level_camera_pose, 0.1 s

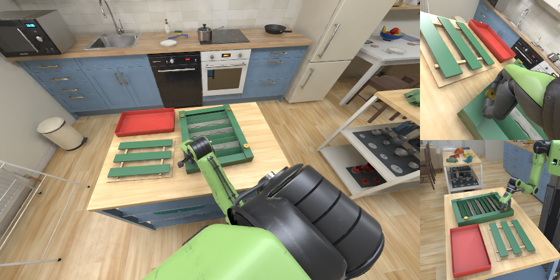R -105 598 358, 0 100 0, -55 0 83, 13, tips 19 28 106, 17 66 108, 6 45 72, -10 41 64. Base. Head -35 52. Camera 650, 0 79 62, 100 0 0
R474650339500600500445500583013t500500500i500500500m500500500r500500500 B500500500 E500500

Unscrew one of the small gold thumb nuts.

R474650339500600500445500583000t499507499i501493498m500500499r500500499
